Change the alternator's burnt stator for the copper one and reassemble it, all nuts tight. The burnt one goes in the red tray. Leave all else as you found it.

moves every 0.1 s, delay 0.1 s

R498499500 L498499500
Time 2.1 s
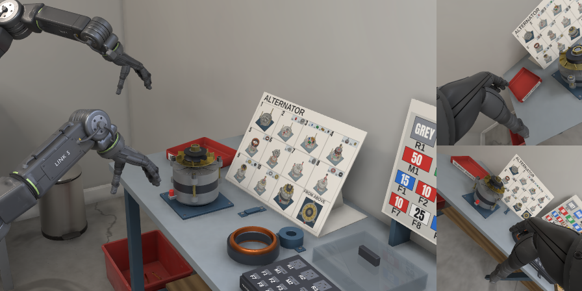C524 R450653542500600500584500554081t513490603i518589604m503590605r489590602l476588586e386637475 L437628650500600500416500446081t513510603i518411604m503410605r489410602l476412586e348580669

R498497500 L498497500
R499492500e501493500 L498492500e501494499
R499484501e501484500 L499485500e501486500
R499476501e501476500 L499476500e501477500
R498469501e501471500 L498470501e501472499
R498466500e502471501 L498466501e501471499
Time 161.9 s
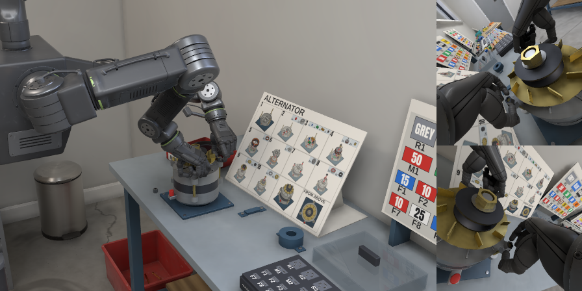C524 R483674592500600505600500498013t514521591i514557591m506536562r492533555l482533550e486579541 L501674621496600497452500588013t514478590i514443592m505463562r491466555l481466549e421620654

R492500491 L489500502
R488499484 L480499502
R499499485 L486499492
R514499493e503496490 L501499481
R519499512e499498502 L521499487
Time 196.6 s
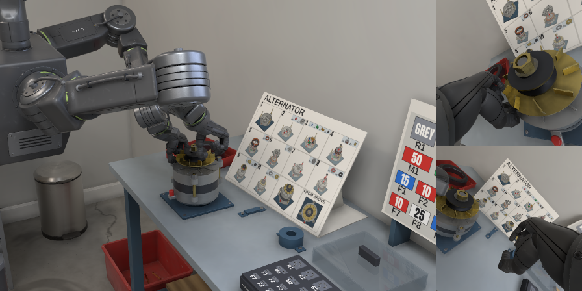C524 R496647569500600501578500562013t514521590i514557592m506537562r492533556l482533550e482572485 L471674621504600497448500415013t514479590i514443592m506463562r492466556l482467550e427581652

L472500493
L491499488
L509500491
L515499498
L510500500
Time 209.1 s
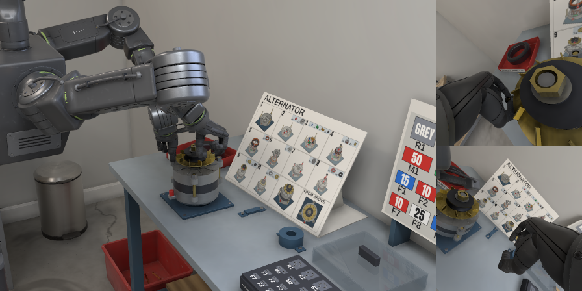C524 R495647569500600500578500562013t514521590i514557592m506537562r492533556l482533550e482572485 L467674621504600498503498400001t515470590i515449592m505464556r492467550l482467545e432581643

L499500501500512499500
L500500501500512499500m500499498r500499499l500499499
L500500501500512500500
L500500501500512500500
L501500501500512500500
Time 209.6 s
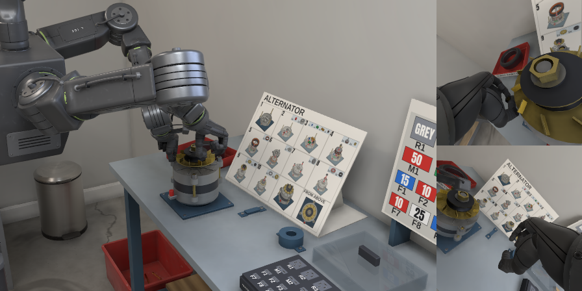C524 R495647569500600500578500562013t514521590i514557592m506537562r492533556l482533550e482572485 L467674621505600498485498401002t517470590i515449592m505463553r492466548l482465543e431579644

L501500501500512500500r499499499
L501500501500512499500
L501500501501512499500
L501500501501512499500
L501500501501512500500
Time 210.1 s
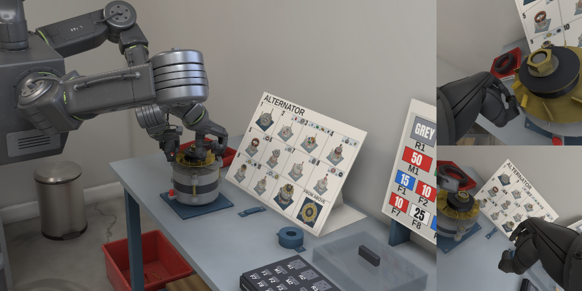C524 R495647569500600500578500562013t514521590i514557592m506537562r492533556l482533550e482572485 L467674621505600497469499405002t518470590i515449592m505463553r491465548l482465543e430578645

L501500501500513500500
L502500500500513500500e495501509
L501500500500513500500e494505512
L501500500500513499500
L501500500500513499500e493507513
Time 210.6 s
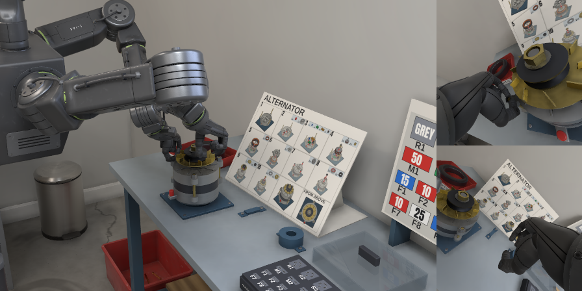C524 R495647569500600500578500562013t514521590i514557592m506537562r492533556l482533550e483572485 L467674622504600498453500412002t519470590i515449592m505463553r491465548l482465543e428577648

L501500500501513499500e493507512
L501500500501512500500t499474478i508529472r500499499
Le495505508
Lt498479485i506525481
Lt499492496i502510495
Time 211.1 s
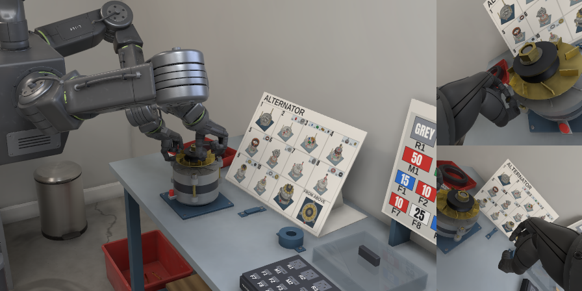C524 R495647569500600500578500562013t514521590i514557592m506537562r492533556l482533550e482572485 L467674622504600498439501421002t520470590i515449592m505463553r491464547l482465543e426579653

L499500501t501500500i500499500r500501500
Lt501501500i500498500
Lt500502500i499497500
Lt500503500i500497500
Lt499507500i499494500m500500501r500500501l500500501
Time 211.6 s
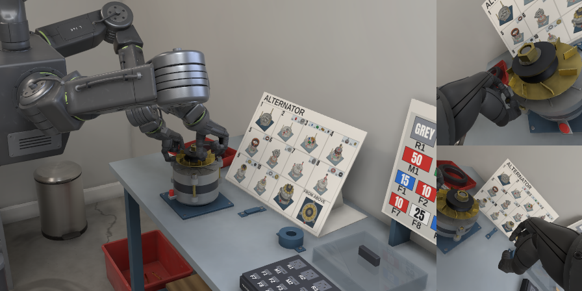C524 R496647569500600500578500562013t514521590i514557592m506537562r492533556l482533550e482572485 L468674622504600498438501422004t520472590i515448592m505463553r491465547l482465543e425579653

Lt497507500m500501505r500500503l501502502
Lt496504500m500500505r500501503l500501504
Rt500496500i500504500 L499497500t496503500i500498499m500500505r500501505l500501503
Rt499491501i499510500 L499490500t497504500i500496499m500500505
Rt499487503i499514503 L498481501500501499500r500500504l500500501
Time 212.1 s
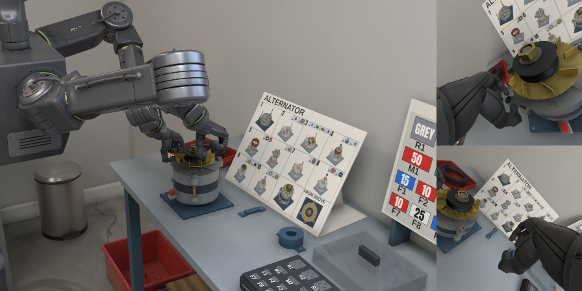C524 R496647569500600500578500562014t514520590i514558592m506537562r492533556l482533550e482572485 L468674622504600498438501422014t516479590i514442592m505463558r492466551l482467546e425579653

Rt499485508i499516509 L496471502500502499500t498507500i499492500r500500502l500500501
Rt499485512i499517513 L493466506500504500500t498511502i499488503m500500501r500500502l500500501e482473511
Rt501484510i500516508 L486465515500509501500t499515509i499485510l501500501e472469517
Rt501487504i501509501 L478467524501515501500t499515512i499484513l501500501e458471529
Rt500492500 L471472531501520501500t502517510i500484508l500500501e444482540
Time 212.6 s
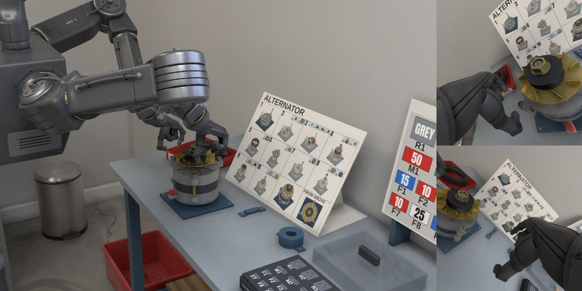C524 R495647569500600500578500562051t513497603i512585605m506537562r492533556l482533550e482572485 L466663624504600498435501424034t513492594i513427596m505463562r492466555l482467548e419571657

L467475534501522501500t500512505l500500502e431496548
Ri500503499 L466478535501523501500e421509550
L466479535502523501500t498503499i500499500e415517545
L468480534502522501500e412523537
L471482531502520501500e416526527
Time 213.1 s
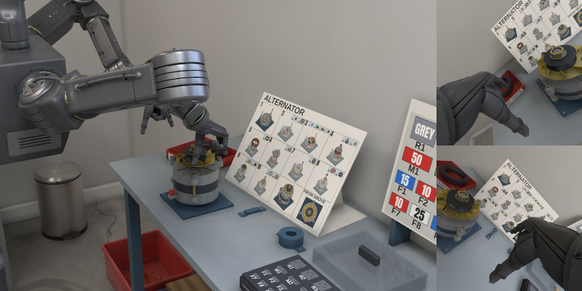C524 R495647570500600500578500562060t513490603i513587604m506537562r492533556l482533550e482572485 L454653637502600498415501447059t513509604i513411604m505463562r492466555l482467550e391569675

L477486524501517501500e431527517
L483489516501512501500e451522509
L491494509
hold
L499499501500501500500
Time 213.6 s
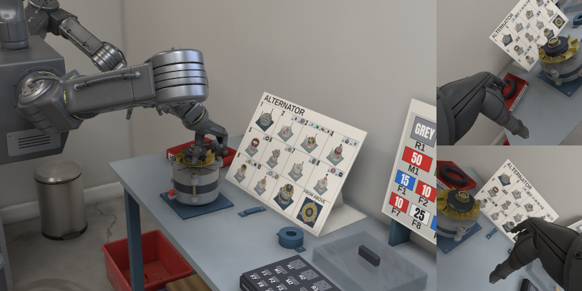C524 R495647570500600500578500562060t513490603i513588604m506537562r492533556l482533550e482572485 L445647647501600499405501468061t512511603i513412604m505463562r492466555l482467550e364578683

hold
hold
hold
hold
hold
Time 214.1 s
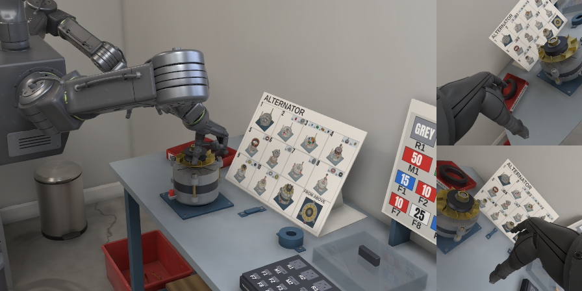C524 R495647570500600500578500562060t513490603i513588604m506537562r492533556l482533550e482572485 L444647647501600499405501468061t512511603i513412604m505463562r492466555l482467550e363579683

hold
hold
hold
hold
hold
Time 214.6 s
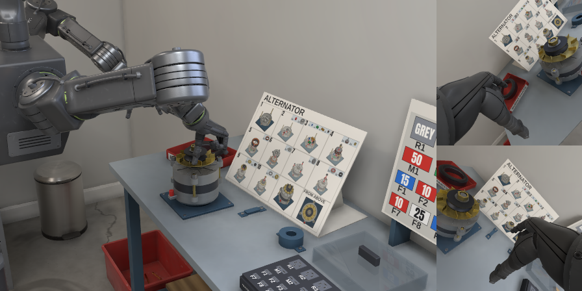C524 R495647570500600500578500562060t513490603i513588604m506537562r492533556l482533550e482572485 L445647647501600499405501468061t512511603i513412604m505463562r492466555l482467550e363579683

done
